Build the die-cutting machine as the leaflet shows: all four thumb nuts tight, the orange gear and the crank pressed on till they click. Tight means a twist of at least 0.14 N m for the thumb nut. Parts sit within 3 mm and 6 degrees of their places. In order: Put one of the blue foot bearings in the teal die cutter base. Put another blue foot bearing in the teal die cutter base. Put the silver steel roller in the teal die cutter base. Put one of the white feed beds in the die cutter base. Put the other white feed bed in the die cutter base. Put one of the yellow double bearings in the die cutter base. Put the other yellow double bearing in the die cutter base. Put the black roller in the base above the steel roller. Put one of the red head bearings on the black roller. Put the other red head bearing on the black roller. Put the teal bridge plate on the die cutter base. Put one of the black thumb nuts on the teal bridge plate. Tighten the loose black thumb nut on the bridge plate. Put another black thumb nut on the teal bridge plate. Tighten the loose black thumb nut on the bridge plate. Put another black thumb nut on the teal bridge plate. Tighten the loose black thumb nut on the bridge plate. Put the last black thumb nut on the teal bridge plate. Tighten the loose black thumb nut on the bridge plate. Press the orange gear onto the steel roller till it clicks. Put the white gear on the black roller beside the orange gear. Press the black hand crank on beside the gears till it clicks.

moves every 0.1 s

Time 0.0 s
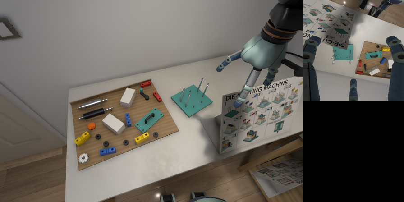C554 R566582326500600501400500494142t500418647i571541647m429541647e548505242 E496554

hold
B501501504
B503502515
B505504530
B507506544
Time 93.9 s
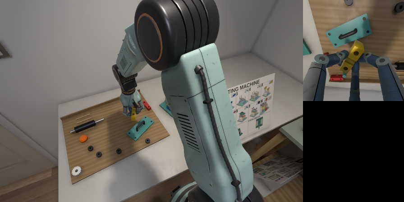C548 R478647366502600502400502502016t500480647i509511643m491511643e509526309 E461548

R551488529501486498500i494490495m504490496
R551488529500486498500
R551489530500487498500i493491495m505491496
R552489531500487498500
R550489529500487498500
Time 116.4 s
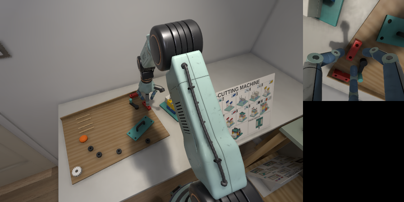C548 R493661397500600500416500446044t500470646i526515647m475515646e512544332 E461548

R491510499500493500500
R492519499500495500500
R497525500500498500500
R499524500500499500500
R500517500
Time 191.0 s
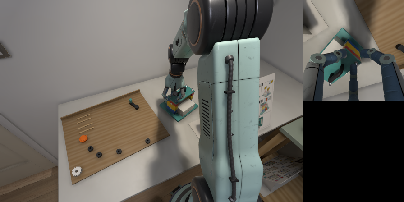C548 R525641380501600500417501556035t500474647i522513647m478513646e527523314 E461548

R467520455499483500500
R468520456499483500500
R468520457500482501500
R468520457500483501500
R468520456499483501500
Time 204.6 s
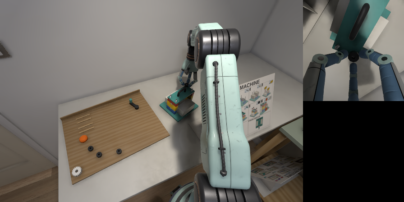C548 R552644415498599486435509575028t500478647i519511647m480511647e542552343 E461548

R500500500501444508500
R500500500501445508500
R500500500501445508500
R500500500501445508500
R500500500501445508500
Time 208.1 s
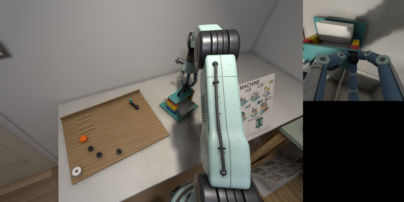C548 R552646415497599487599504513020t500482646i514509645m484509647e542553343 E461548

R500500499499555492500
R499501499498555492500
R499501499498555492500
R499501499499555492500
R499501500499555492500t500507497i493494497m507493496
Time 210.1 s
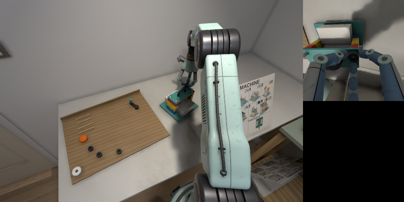C548 R551644415498599486598505519028t500478647i519511647m481511647e542552342 E461548

R500500500501445508500
R500500500501445508500
R500500500500445508500
R500500500500445508500
R500500500501445508500
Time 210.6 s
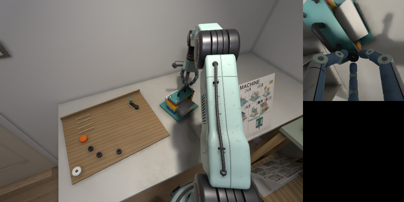C548 R551644415498599486533514593028t500478647i519511647m481511647e542553343 E461548

R500500500501445508500
R500500500501444508500
R500500500501445508500
R500500500501445508500
R500500500501445508500
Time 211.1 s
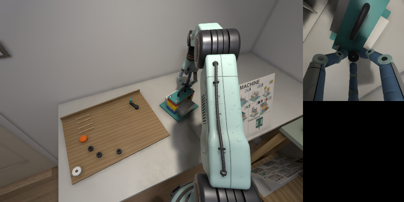C548 R551644415498599486434509575028t500478647i519511647m481511647e542552342 E461548

R500500500501445508500
R500500500501445508500
R500500500501445508500
R500500500501445507500
R500500500501445507500
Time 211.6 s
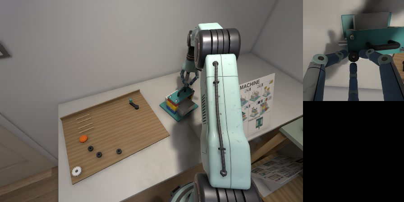C548 R551644415498599487402496481028t500478647i519511647m481511647e542552342 E461548

R500502500501445508500
R500504500501445508500t500506500i495497500m505497500
R500505499501445508500
R500505499501449507500t500506500i495497500m505497500
R500504499501468505500t500502499i498498499m503499499
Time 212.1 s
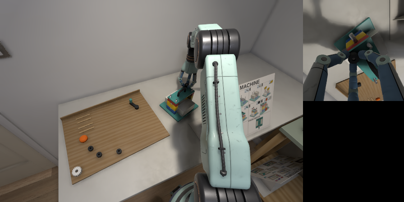C548 R552646415498599487461487409022t500482648i516511648m483509648e542552343 E461548

R500502500500488502500t500505497i494494496m507497496
Rt500508496i490492494m511495494
Rt500510495i488491493m513494493
R500501500500504499500t500509496
R500501500500523497500i489491494
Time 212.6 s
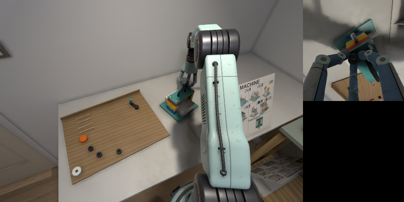C548 R551646414498599487459487409020t500483646i516510647m485509646e542553343 E461548

R500500500499544494500m512493494
R500500500499554492500m510492495
R500501500499555492500
R500500499499555492500
R500500500499555492500i487494494m509491495
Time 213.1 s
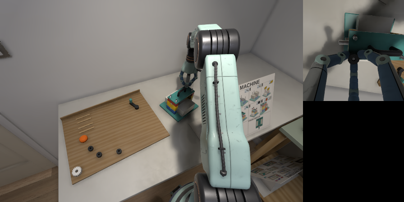C548 R551646414498599487401497486020t500482647i516509647m486509646e542552343 E461548

R500501500499554492500
R500501499499555492500
R500500499499556493500
R501500499499555493500
R501501499498555492500
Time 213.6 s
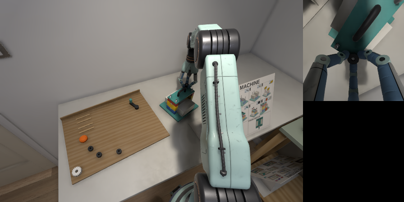C548 R551646414498599487438509578020t500482647i516509647m485508646e542552342 E461548

R500501499498555492500
R500501499498556492500t500511495m508492495
R500501499499555492500
R500501499499555492500
R500500499499555492500
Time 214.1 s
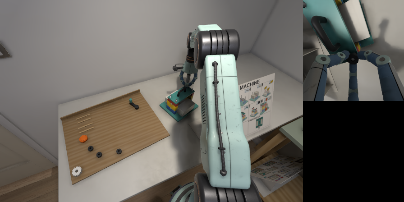C548 R551646415498599487537513592020t500482647i514509646m484508646e542553343 E461548

R500501499498555492500i491493495
R500501499498556492500
R500500499499556492500
R500500499499555492500
R500501499499554493500
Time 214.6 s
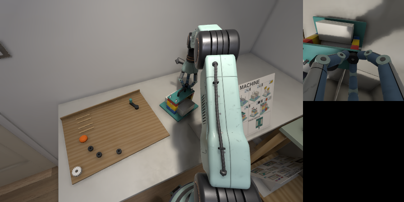C548 R552646414498599486599504514020t500482647i515509645m484508646e542553343 E461548

R499501499499555492500
R499500499498555492500
R499501500498556492500i491494496m510491494
R500501500499556492500
R500501500499555492500t500508497i493495497m507493496
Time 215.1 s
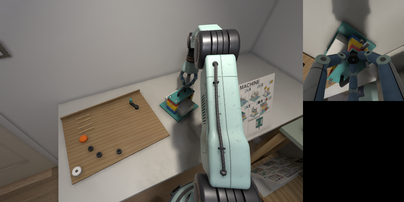C548 R552646414497599487562491422020t500483646i515510646m484509647e542553343 E461548

R500501500499555492500t500502499i498498499m503497499
R500501500499551493500t500499500i501500500m499501500
R499501500499532495500t500496500i502501499m497501499
Ri502501499m497501499
R500500500500502500500m498500500
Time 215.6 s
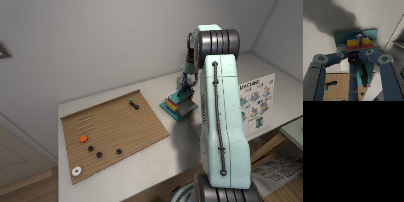C548 R551647414498599487506487401026t500479646i518511645m481510646e542553343 E461548

hold
hold
R500497501500476503500t500499500i500500501
R500494502501453506500m500501500
R500494501501446508500i501500501
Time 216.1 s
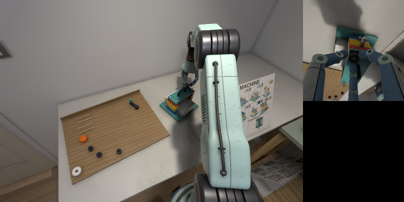C548 R551645415498599487549490413028t500478646i518511646m481511647e542553343 E461548

R500496500501446508500
R501498500501445508500
R500499500501445508500
R500500500501445508500
R500500500501445508500
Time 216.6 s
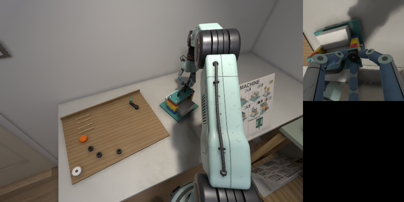C548 R551644415497599486600502498029t500478646i519511646m481511647e542552342 E461548

R500500500501445508500
R500500500501445508500
R500500500501445508500
R500500500501445508500
R500500500501445508500
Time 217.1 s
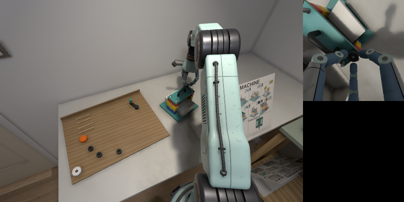C548 R551644415497599486551513585029t500478646i519511646m481511647e542552343 E461548

R500500500501445507500
R500500500501445507500
R500500500500445508500
R500500500500446508500
R500500500501445508500
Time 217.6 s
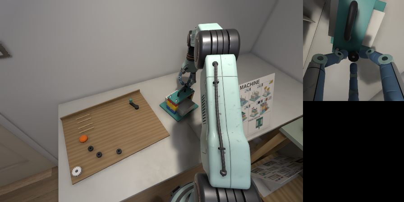C548 R551644415498599486452511587029t500478646i519511646m481511647e542553343 E461548

R500500500501445508500
R500500500501445508500
R500500500501445508500
R500500500501445508500
R500500500501445508500
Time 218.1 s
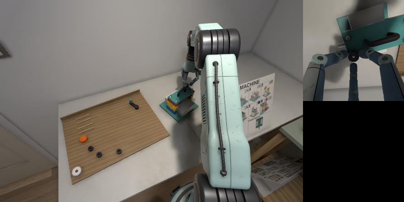C548 R551644415498599486400498502029t500478646i519511646m481511647e542552343 E461548

R500500500501445508500
R500502500501445508500
R500504500501445508500t500504500i496498500m505497500
R500505499501446507500
R500505499502449507500t500505500i496498500m505497500
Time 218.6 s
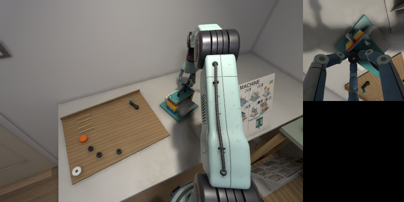C548 R551646414498599486448487416023t500481646i517511647m483510647e542553343 E461548

R500503500501468505500t500505500i501500500m500500499
R500502500t500502499i496497498m504498498
R500501499500498500500t500505497i492494496m509495495
R499501499t500507496i488493494m514493494
R499501500500504499500t500505498i492496497m510495496
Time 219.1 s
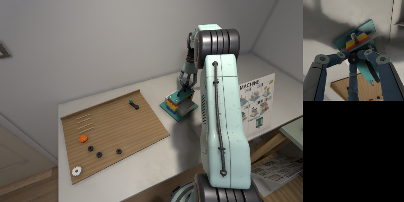C548 R551646414498599487464487407020t500482646i516509646m484508646e542553343 E461548

R500500500499523497500t500506498
R500500500499544494500t500506497i491496496m510495495
R500501500499553492500t500507497i489496495m511494495
R500501500499554492500i488496494m511493494
R500500500499555492500t500507497i487497494m510493495
